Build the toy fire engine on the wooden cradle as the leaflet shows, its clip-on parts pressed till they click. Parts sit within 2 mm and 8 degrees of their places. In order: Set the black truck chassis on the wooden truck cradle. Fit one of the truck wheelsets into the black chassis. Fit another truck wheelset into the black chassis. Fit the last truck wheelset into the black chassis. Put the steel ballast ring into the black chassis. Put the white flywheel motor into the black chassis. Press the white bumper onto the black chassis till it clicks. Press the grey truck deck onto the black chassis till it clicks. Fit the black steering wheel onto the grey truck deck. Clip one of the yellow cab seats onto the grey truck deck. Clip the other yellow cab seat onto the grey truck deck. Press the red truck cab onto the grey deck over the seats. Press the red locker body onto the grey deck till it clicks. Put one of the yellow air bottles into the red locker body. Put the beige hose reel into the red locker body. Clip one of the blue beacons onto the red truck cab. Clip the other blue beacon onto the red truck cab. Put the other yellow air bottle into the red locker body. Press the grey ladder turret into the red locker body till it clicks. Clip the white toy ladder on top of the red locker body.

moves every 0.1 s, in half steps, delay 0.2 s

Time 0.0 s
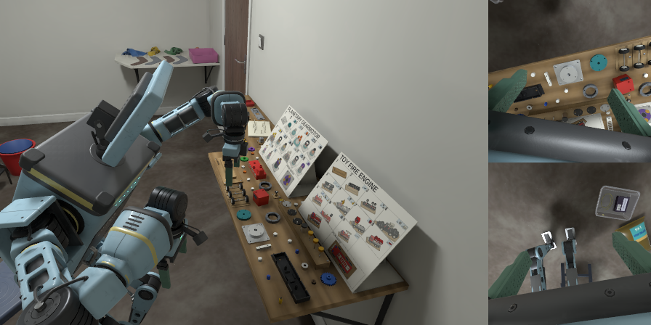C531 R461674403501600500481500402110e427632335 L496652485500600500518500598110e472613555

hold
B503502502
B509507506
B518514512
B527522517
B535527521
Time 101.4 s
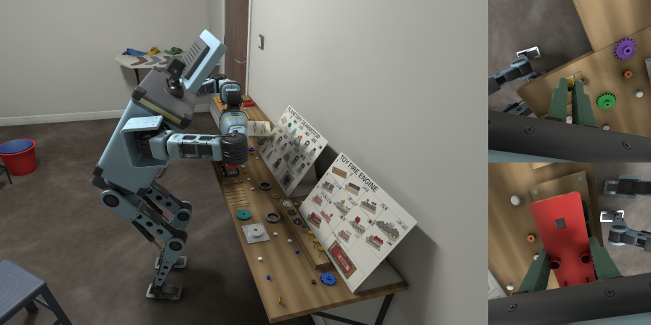C531 R491697586500600500403500475050e497640509 L492696647501600500591500459008e470647720

R499520502
R500518500
R500514500
R500514500
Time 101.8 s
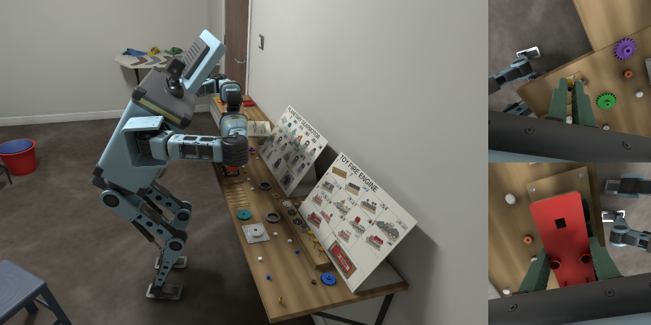C531 R491701587500600500403500475050e497642510 L492696647501600500591499459008e470647720

R500512500
R500512500
R500514500
R500520500
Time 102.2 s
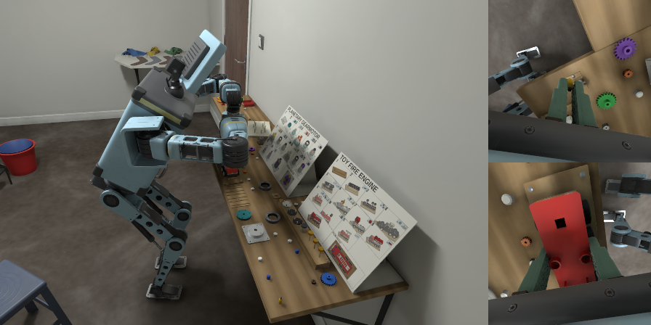C531 R491703587500600500403500475050e497644510 L492696647501600500591499459008e470647720

R501524498
R500524500
hold
hold
hold
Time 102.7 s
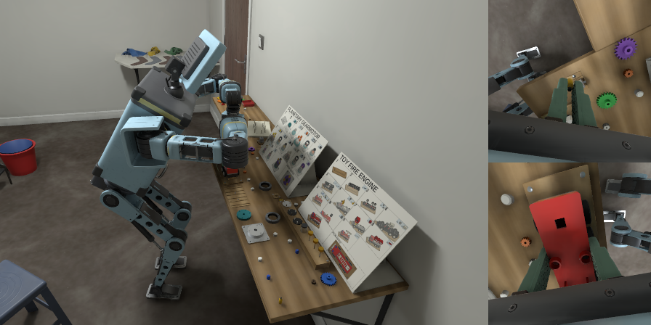C531 R490703587500600500403500475050e497644510 L491696647501600500591499459008e470647720

hold
L504500502
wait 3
R500512500
R500504500500500500510e500494500
R500502500500500500509
R500500500
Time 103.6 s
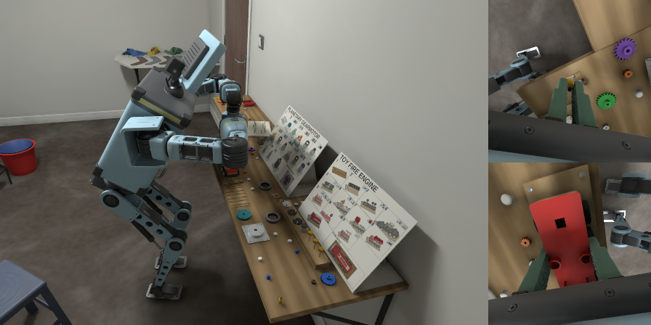C531 R490703587500600500403500475050e497643510 L492696647501600500591499459008e470647720

hold
R500494500
R502474501
R503452499
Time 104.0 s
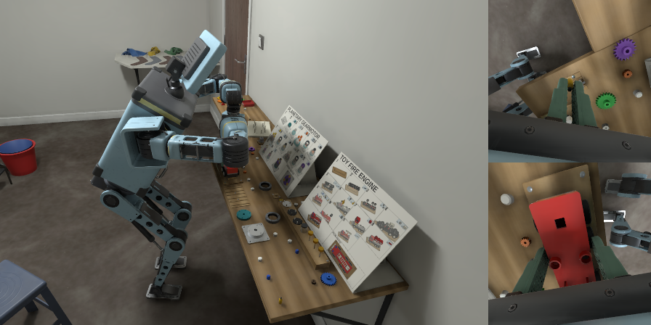C531 R490703587500600500403500475059e497643510 L492696647501600500591499459008e470647720

R501442498
R501444492 L500496496
R511460455 L498476484
R520478413 L498454464
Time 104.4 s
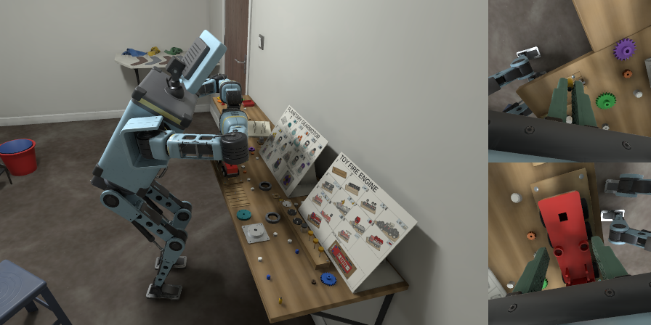C531 R491693586500600500403500475059e496637509 L492696647501600500591500459008e470647720

R527496386e450502389 L493454430502500501500e554464440
R529508376500500500469 L488466401e570464413
R530512374 L488482386e574476393
R529514376 L487492379500500500500e569484386
